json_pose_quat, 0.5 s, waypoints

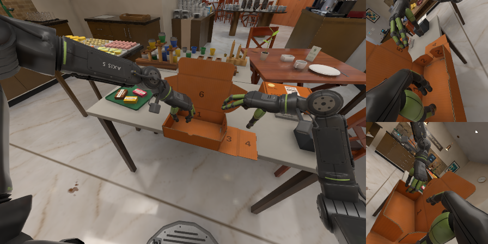R 490 -155 946, 24 39 -89, 37 81 45, 96, tips 15 -12 123, 23 104 125, 6 107 125, -10 40 66, -21 39 60. L 505 53 894, 14 2 -99, -21 98 -1, 26, tips 15 -26 124, 24 -67 126, 6 -67 125, -10 -40 66, -21 -39 59. Base. Head 6 45. Camera 103 7 1283, 70 7 -71, 10 -99 0
{"right": {"position": [0.490, -0.155, 0.946], "rotation": [0.077, 0.212, 0.949, 0.221], "gripper": 0.096, "thumb": [0.015, -0.012, 0.123], "index": [0.023, 0.104, 0.125], "middle": [0.006, 0.107, 0.125], "ring": [-0.010, 0.040, 0.066], "little": [-0.021, 0.039, 0.060]}, "left": {"position": [0.505, 0.053, 0.894], "rotation": [0.073, -0.104, 0.992, 0.004], "gripper": 0.026, "thumb": [0.015, -0.026, 0.124], "index": [0.024, -0.067, 0.126], "middle": [0.006, -0.067, 0.125], "ring": [-0.010, -0.040, 0.066], "little": [-0.021, -0.039, 0.059]}, "base": [0.000, 0.000, 0.000], "head": [0.103, 0.786]}

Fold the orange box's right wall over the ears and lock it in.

{"right": {"position": [0.483, -0.199, 0.952], "rotation": [0.077, 0.236, 0.922, 0.296], "index": [0.024, 0.106, 0.125], "ring": [-0.010, 0.040, 0.065]}, "left": {"position": [0.504, 0.047, 0.892], "rotation": [0.063, -0.121, 0.991, 0.007], "thumb": [0.015, -0.027, 0.124], "index": [0.024, -0.067, 0.125], "little": [-0.021, -0.040, 0.059]}, "head": [0.101, 0.785]}
